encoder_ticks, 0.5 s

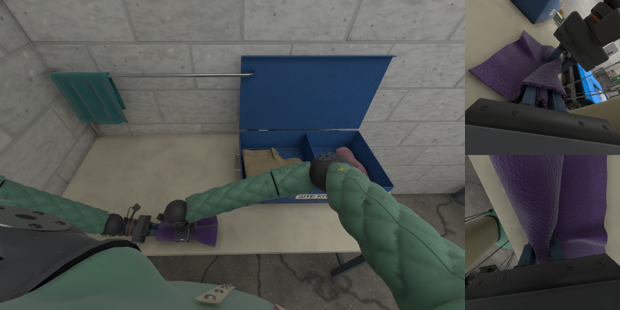R joints 63 -9 -119 98 -121 72 8, 340 307 17, 0 0 -100, 93 36 0, 24. L joints 22 82 -95 110 23 39 -145, 319 394 33, 34 -88 -33, -75 -47 47, 22. Torso joints 923. Base. Head 20 49. Camera 134 37 859, 61 22 -76, 34 -94 0
2770,1943,692,3165,667,2868,2140,24,2301,2977,963,3296,2311,2491,400,22,923,0,0,2048,2277,2603

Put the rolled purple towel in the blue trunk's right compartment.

2770,1943,693,3164,669,2868,2138,21,2288,3016,961,3278,2290,2547,414,22,923,0,0,2048,2276,2603
